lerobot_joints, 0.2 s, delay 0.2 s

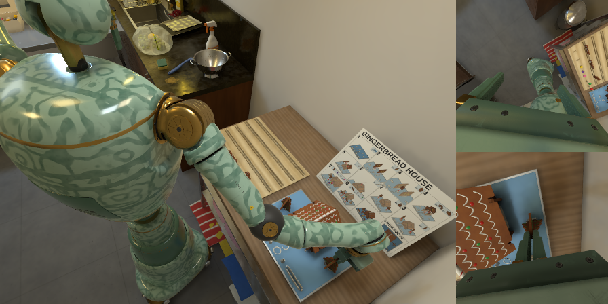R joints -28 43 68 54 74 -104 5, 1 -752 113, -1 0 -100, -71 -70 0, 6. L joints 136 51 -110 117 158 -112 99, 347 223 520, 0 0 -100, 0 -100 0, 110. Torso joints 532. Base. Camera -335 -433 942, 62 16 -77, 29 -96 3
{"right_j1.pos": -27.9, "right_j2.pos": 42.8, "right_j3.pos": 68.3, "right_j4.pos": 54.0, "right_j5.pos": 74.4, "right_j6.pos": -103.5, "right_j7.pos": 5.4, "right_grip.pos": 5, "left_j1.pos": 136.4, "left_j2.pos": 50.5, "left_j3.pos": -110.3, "left_j4.pos": 117.0, "left_j5.pos": 158.4, "left_j6.pos": -112.3, "left_j7.pos": 98.6, "left_grip.pos": 100, "t1.pos": 532.4, "forward.pos": 0.0, "left.pos": 0.0, "turn_left.pos": 0.0}

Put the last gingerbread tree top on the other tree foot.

{"right_j1.pos": -26.9, "right_j2.pos": 43.0, "right_j3.pos": 67.1, "right_j4.pos": 51.5, "right_j5.pos": 73.0, "right_j6.pos": -100.7, "right_j7.pos": 3.3, "right_grip.pos": 6, "left_j1.pos": 136.4, "left_j2.pos": 50.5, "left_j3.pos": -110.3, "left_j4.pos": 116.9, "left_j5.pos": 158.4, "left_j6.pos": -112.3, "left_j7.pos": 98.7, "left_grip.pos": 100, "t1.pos": 532.4, "forward.pos": -0.1, "left.pos": -0.1, "turn_left.pos": 0.0}
